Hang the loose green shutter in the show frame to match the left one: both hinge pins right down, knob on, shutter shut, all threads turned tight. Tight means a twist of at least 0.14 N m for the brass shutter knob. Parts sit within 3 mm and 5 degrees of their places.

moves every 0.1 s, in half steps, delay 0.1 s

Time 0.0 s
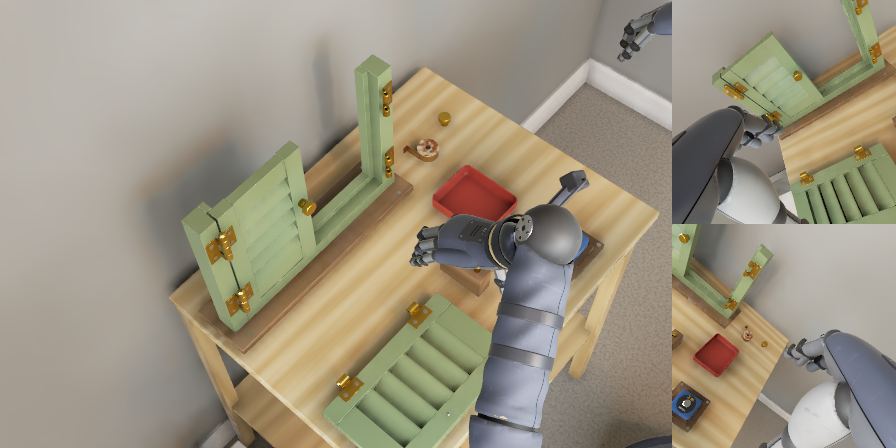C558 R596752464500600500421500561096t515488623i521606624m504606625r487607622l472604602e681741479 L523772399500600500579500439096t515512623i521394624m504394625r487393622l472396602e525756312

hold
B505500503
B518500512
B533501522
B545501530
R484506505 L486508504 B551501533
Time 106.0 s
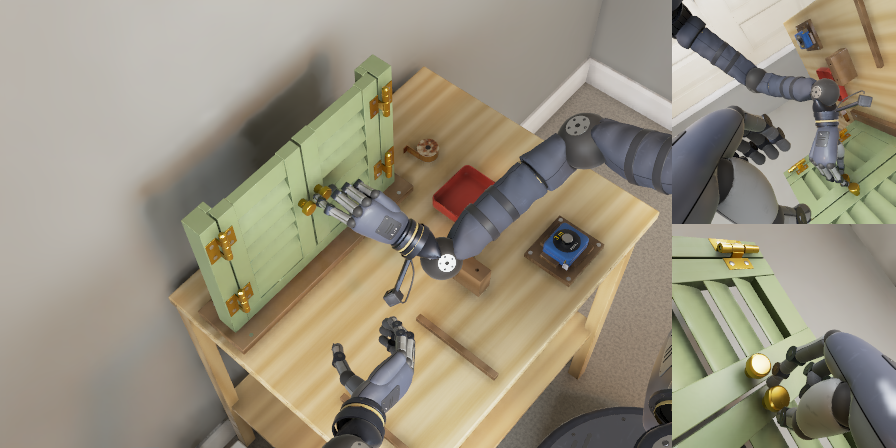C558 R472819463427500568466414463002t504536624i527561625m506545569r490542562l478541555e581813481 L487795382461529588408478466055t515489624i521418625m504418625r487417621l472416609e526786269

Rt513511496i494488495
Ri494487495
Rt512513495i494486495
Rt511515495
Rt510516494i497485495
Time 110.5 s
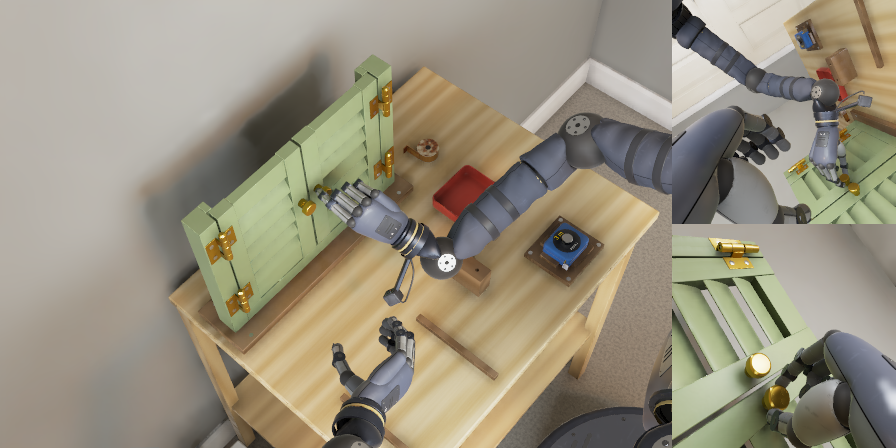C558 R472819463427500568466414463009t514531624i517565625m506545569r490542562l478541555e581813481 L487795382461529588408478466055t515489624i521418625m504418625r487417621l472416609e526786269

Rt501496500i498504500
Rt500495500i499505500
Rt496497500i504503500
Rt490501500i510500500
Rt486505500i514495500
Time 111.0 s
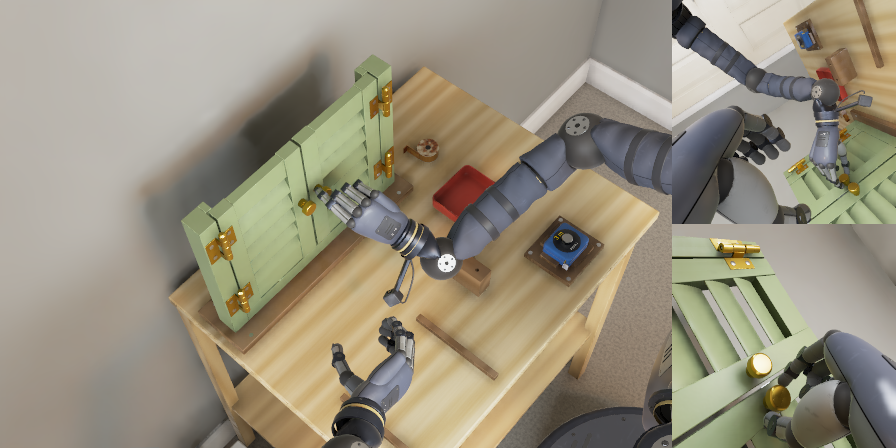C558 R472819463427500568466414463016t513526624i517570625m506545569r490542562l478541555e581813481 L487795382461529588408478466055t515489624i521418625m504418625r487417621l472416609e526786269

Rt487507500i512493500
Rt495509499i505492499
Rt504512499i497488498
Rt511515498i493485496
Rt513510499i494488497
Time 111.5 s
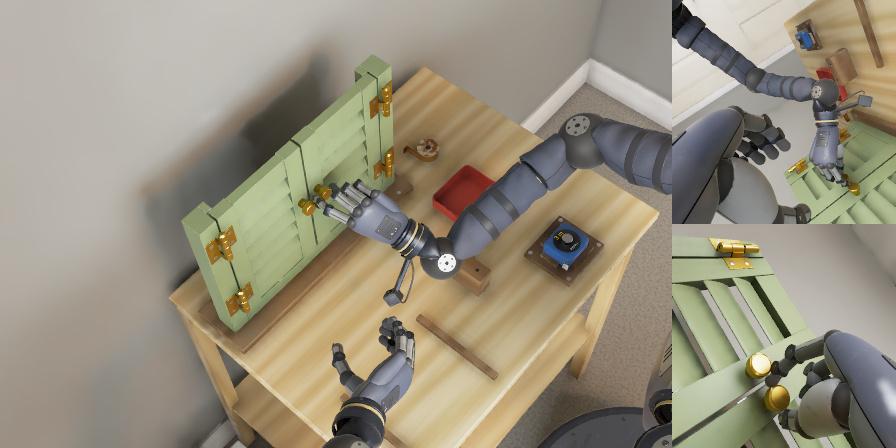C558 R472819463427500568466414463001t502537624i529560625m506545569r490542562l478541555e581813481 L487795382461529588408478466055t515489624i521418625m504418625r487417621l472416609e526786269

hold
Rt513509498i495489496
Rt513509497i494489495
Rt513510496i493488495
Rt513512496i493488495
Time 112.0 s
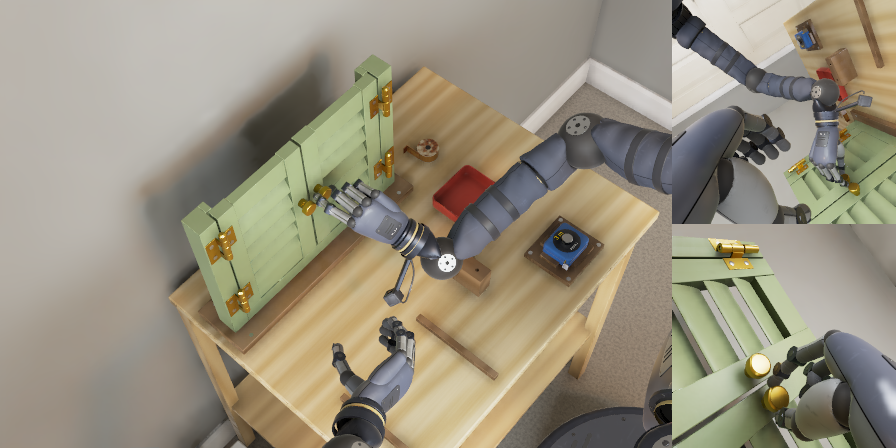C558 R472819463427500568466414463004t505535624i526562625m506545569r490542562l478541555e581813481 L487795382461529588408478466055t515489624i521418625m504418625r487417621l472416609e526786269

Rt513513495i494487495
Ri495486495
Rt510516494
Rt504500500i497501500
Rt502497500i499503500
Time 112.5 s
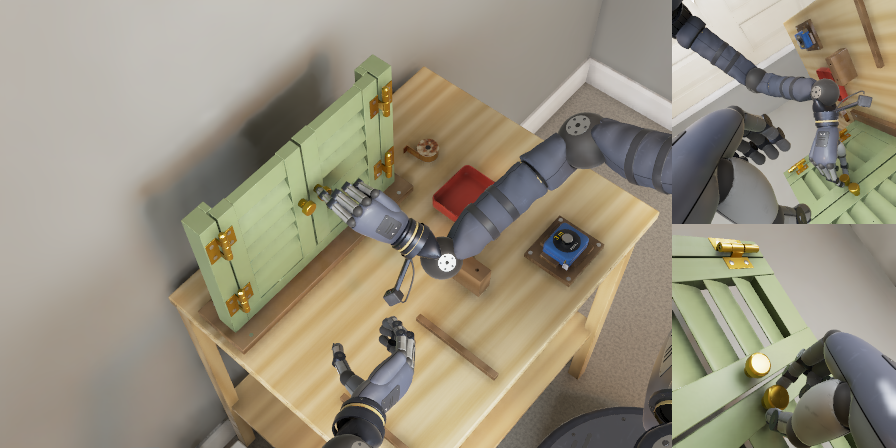C558 R472819463427500568466414463009t514531624i516565625m506545569r490542562l478541555e581813481 L487795382461529588408478466055t515489624i521418625m504418625r487417621l472416609e526786269

Rt501495500i499505500
Rt499496499i502503499
Rt492499500i507501500
Rt487503500i513497500
Rt485507500i513494500
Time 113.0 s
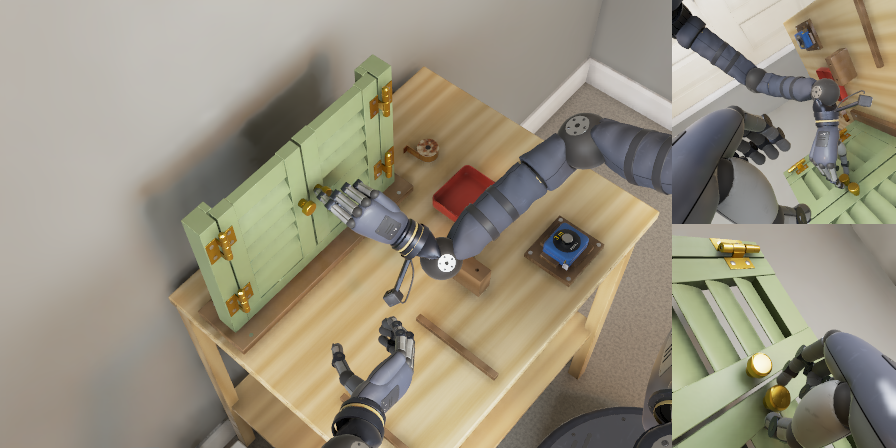C558 R472819463427500568466414463016t511527624i520570625m506545569r490542562l478541555e581813481 L487795382461529588408478466055t515489624i521418625m504418625r487417621l472416609e526786269

Rt491508500i508492500
Rt500511499i500490498
Rt509514498i494486497
Rt512515497i493485495
Rt513509499i495489497
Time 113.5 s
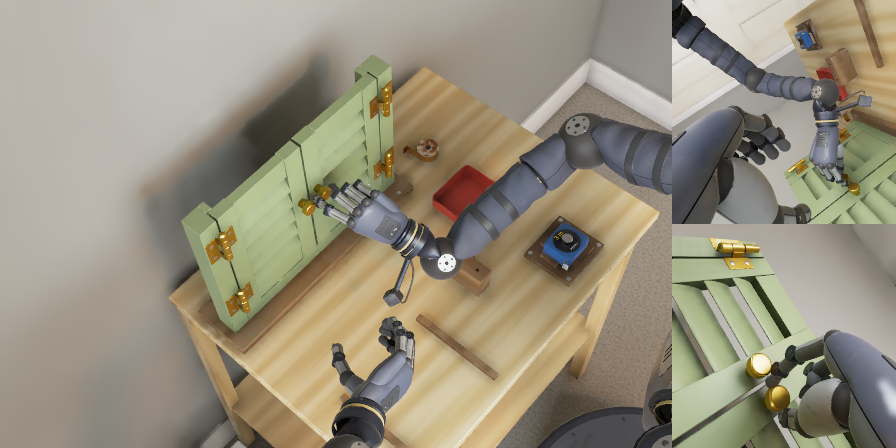C558 R472819463427500568466414463000t502537624i528560625m506545569r490542562l478541555e581813481 L487795382461529588408478466055t515489624i521418625m504418625r487417621l472416609e526786269

Rt513508498i495490496
Rt513509498i494490496
Rt513510496i493489495
Rt513511496i494488495
Rt513513495i494487495
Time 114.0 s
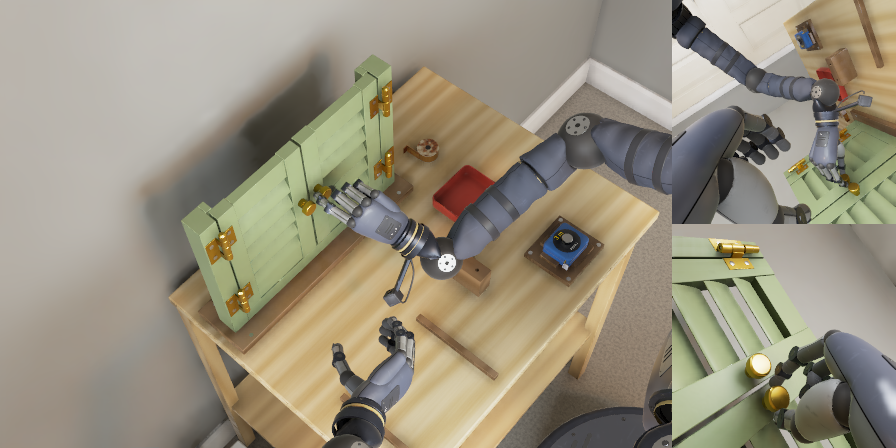C558 R472819463427500568466414463005t506534624i524563625m506545569r490542562l478541555e581813481 L487795382461529588408478466055t515489624i521418625m504418625r487417621l472416609e526786269

Rt512514495i495486495
Rt511515495
hold
Rt502499500i498502500
Rt501496499i499505500
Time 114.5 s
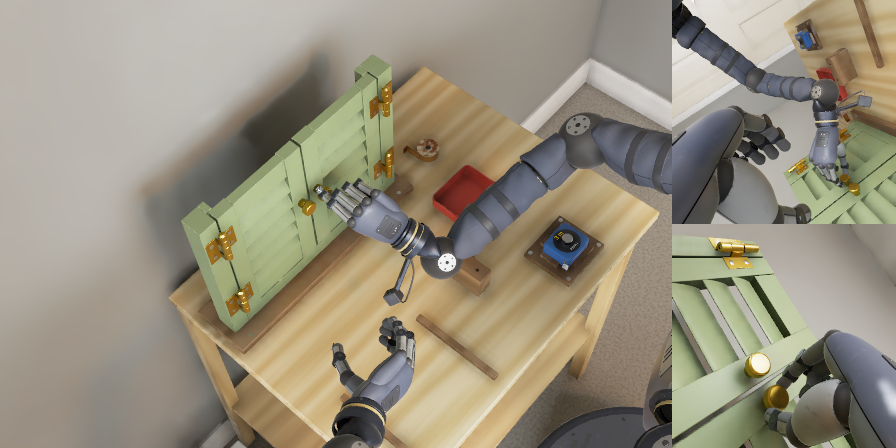C558 R472819463427500568466414463009t515531624i516565625m506545569r490542562l478541555e581813481 L487795382461529588408478466055t515489624i521418625m504418625r487417621l472416609e526786269

Rt500495499i500505500
Rt495497500i505502500
Rt489501500i511499500
Rt485506500i514495500
Rt489508500i511493500
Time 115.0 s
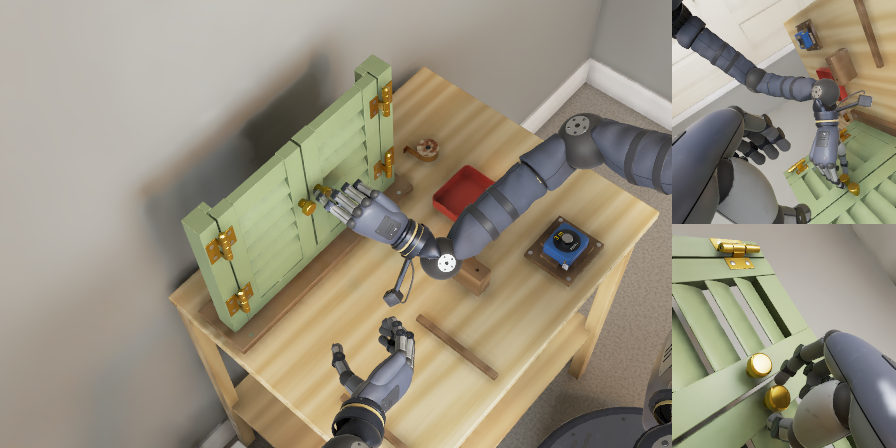C558 R472819463427500568466414463015t508527624i523569625m506545569r490542562l478541555e581813481 L487795382461529588408478466055t515489624i521418625m504418625r487417621l472416609e526786269

Rt497509500i504491499
Rt506513499i496487497
Rt511515498i493485496
Rt512509499i493489497
Rt512509498
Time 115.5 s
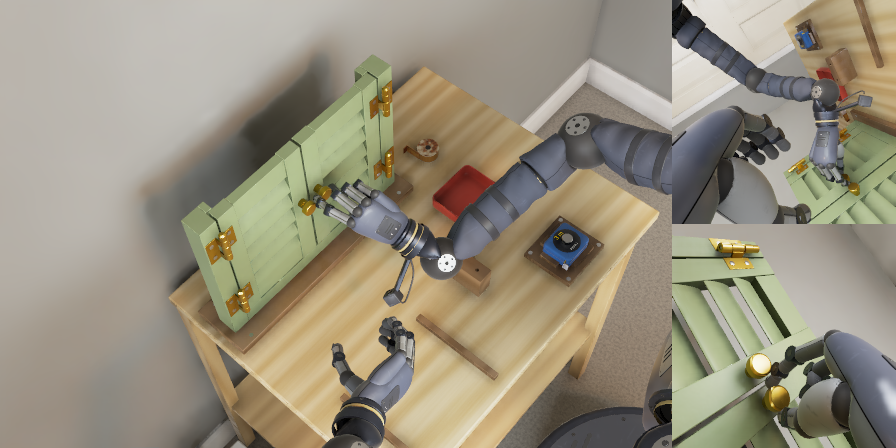C558 R472819463427500568466414463000t502537624i528560625m506545569r490542562l478541555e581813481 L487795382461529588408478466055t515489624i521418625m504418625r487417621l472416609e526786269

Rt512509498i494489496
Rt513510497
Rt513511496i494488495
R499502503t513512495i494488494
Rt513514495i494487495
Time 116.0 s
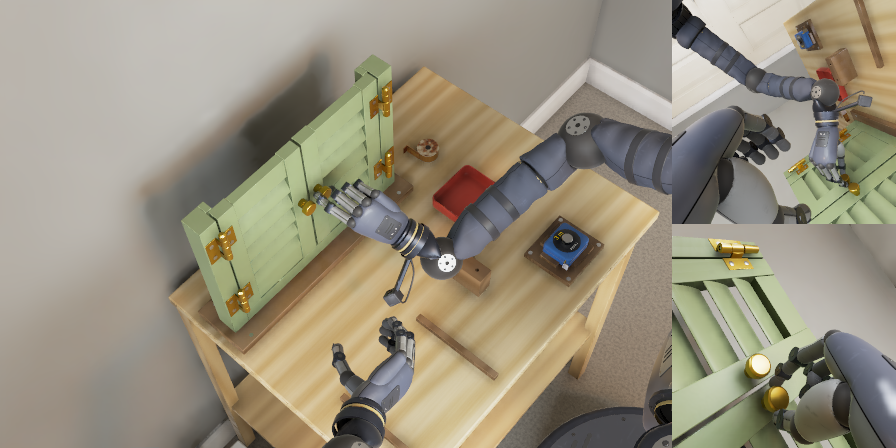C558 R472819463426500568466414463006t507533624i523563626m506545569r490542562l478541555e581813481 L487795382461529588408478466055t515489624i521418625m504418625r487417621l472416609e526786269

Ri496486495
Rt511515495
Rt506499500i497501500
Rt506496500i498504500
Rt505495500i498505500
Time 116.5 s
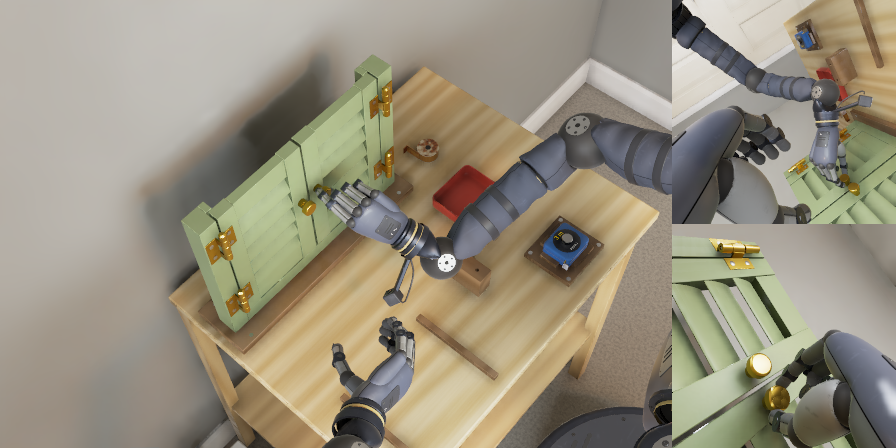C558 R472819463426500568466414463010t512531624i516566625m506545569r490542562l478541555e581813481 L487795382461529588408478466055t515489624i521418625m504418625r487417621l472416609e526786269

Rt499496500i502503500
Rt491499500i508500500
Rt486504500i513496500
Rt486507500i513493500
Rt493509499i507492499
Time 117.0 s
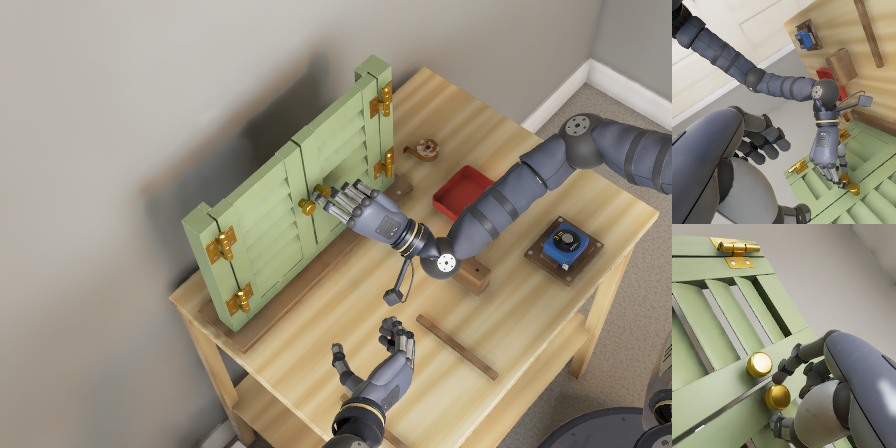C558 R472819463427500568466414463013t504529624i526568626m506545569r490542562l478541555e581813481 L487795382461529588408478466055t515489624i521418625m504418625r487417621l472416609e526786269

Rt503512499i499489498
Rt510515498i494486496
Rt511514498i493485496
Rt512508499i494489497
Rt513508498i494489496
Ri493489495
